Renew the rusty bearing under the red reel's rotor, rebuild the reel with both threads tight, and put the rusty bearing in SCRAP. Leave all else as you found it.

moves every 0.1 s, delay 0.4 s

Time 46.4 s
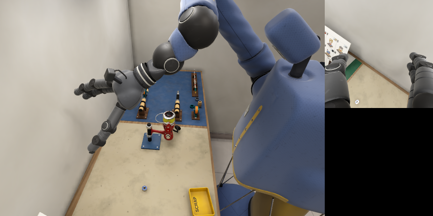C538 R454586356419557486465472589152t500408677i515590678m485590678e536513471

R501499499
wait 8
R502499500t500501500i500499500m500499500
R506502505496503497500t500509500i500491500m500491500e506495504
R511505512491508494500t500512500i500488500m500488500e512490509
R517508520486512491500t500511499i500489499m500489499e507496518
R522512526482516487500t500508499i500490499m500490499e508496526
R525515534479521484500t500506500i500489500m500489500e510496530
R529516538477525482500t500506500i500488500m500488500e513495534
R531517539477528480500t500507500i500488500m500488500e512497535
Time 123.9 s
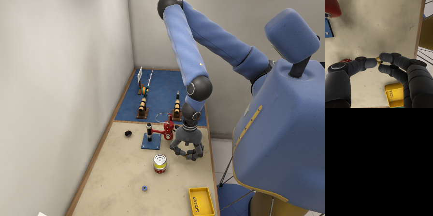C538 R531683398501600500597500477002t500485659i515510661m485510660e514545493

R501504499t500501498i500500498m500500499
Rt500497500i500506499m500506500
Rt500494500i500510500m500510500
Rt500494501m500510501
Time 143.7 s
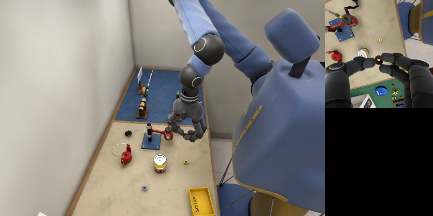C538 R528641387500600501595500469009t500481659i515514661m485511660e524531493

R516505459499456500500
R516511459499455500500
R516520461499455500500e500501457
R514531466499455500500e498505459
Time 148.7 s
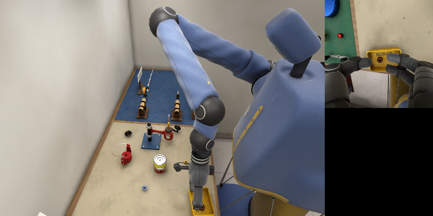C538 R532677349501598482520517596032t500472659i515527661m485527661e505554462

R455500515506544498500e496509503
R453502516506543499500e496510501
R453504515506540499500e497508499
R466513511504530500500e500499492
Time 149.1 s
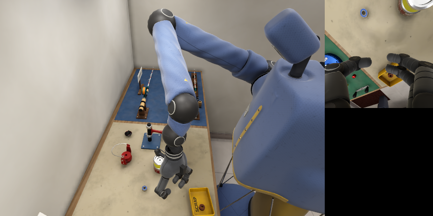C538 R511676356501599490576506564033t500472659i515527661m485527661e504557468

R481521506503520501500e500498489
R493515502502510502500
hold
hold
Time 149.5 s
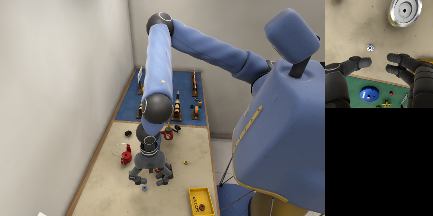C538 R491677364501600498600499505033t500472659i515527661m485527661e502561469

hold
R501507500500500500500
R500516500
R500518499
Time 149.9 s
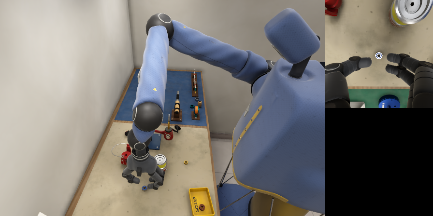C538 R485683365500600500599500485033t500472659i515527661m485527661e502560466

R501515499
R501511499
R501508500
hold
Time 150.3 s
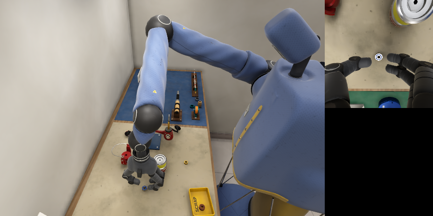C538 R485687366500600500599500486033t500472659i515527661m485527661e501563466

hold
R501499499t500506499i500495499m500495499
hold
Ri500495500m500495500
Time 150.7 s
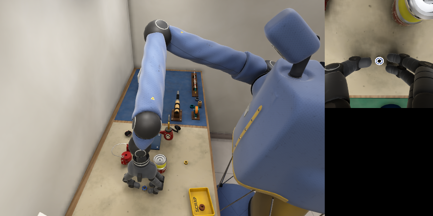C538 R485692366500600500599500486033t500472659i515527661m485527661e500567465

Rt500502500i500495500m500495500
Rt500502500i500495500m500495500
Rt500502500i500495500m500495500
Rt500503500i500495500m500495500
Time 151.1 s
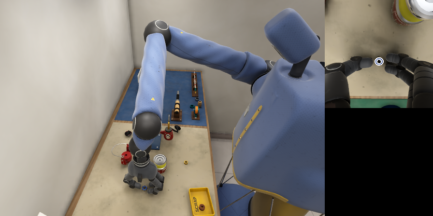C538 R485693365500600500599500486024t500477658i515523660m485523660e500567465

Rt500503500i500495500m500495500
Rt500504500i500495500m500495500
Rt500504500i500495500m500495500
Rt500499500i500495500m500499500
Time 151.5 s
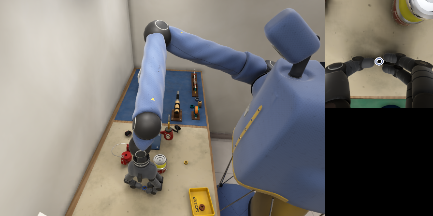C538 R485693365500600500599500486017t500479658i515518660m485518660e500567465

Ri500494499m500500499
Rt500501499i500497499m500499499
Rt500504499i500500499m500497499
Rt500506498i500499499m500496499
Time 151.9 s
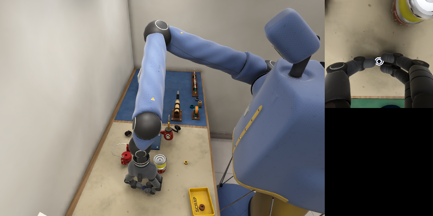C538 R485693365500600500599500486009t500482659i515514661m485514661e500567465

Ri500499498
Rt500504498
Ri500498498
Ri500498499m500495498
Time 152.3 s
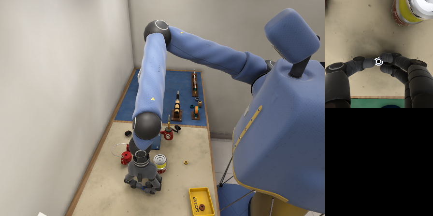C538 R485693366500600500599500486009t500481659i515511661m485514660e500567465

hold
Rt500505498m500495497
R501499500i500497498m500494497
R501494500t500504498i500498499m500495498
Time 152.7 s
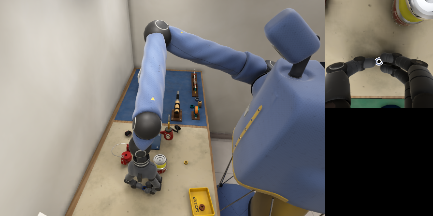C538 R485693365500600500599500486009t500482659i515512660m485514661e500567465

R501487500
R501477499500501500500
R501467499500503500500e508481503
R500457500500508500500e511475504
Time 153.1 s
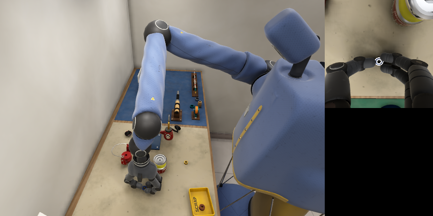C538 R485692366500600500599500486009t500482659i515512660m485514661e500567466

R500448500500513500500
R500444499500517500500
R501444500501520499500m500495497e514473503
R502445503501522499500t500505497e524458501
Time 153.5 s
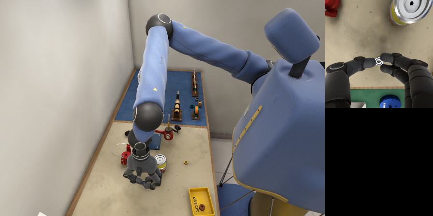C538 R485678366500600500598500480009t500482659i515512660m485514661e504558467

R504447507500523500500m500494496e533447503
R510457521500524500500e528461519
R516470536500525500500m500494497e523474535
R519486548500526499500e521482545
